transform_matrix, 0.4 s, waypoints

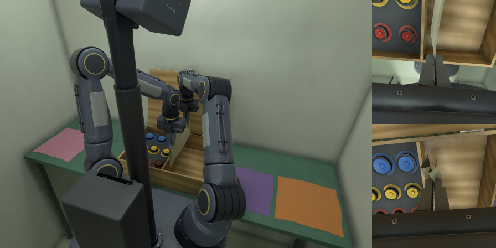R 538 75 214, 0 0 -100, 1 -100 0, 2. L 356 77 215, 0 0 -100, 0 -100 0, 2. Base. Camera -414 -264 846, 79 29 -54, 34 -94 0
right matrix: 1.000 0.006 0.001 0.538 0.006 -1.000 -0.001 0.075 0.001 0.001 -1.000 0.214; gripper: 0.002
left matrix: 1.000 0.004 0.003 0.356 0.004 -1.000 -0.001 0.077 0.003 0.001 -1.000 0.215; gripper: 0.002
base: 0.000 0.000 0.000

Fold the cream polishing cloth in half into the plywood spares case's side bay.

right matrix: 1.000 0.006 0.002 0.539 0.006 -1.000 0.000 0.079 0.002 0.000 -1.000 0.184; gripper: 0.000
left matrix: 1.000 0.004 0.003 0.356 0.004 -1.000 -0.001 0.081 0.003 0.001 -1.000 0.185; gripper: 0.001
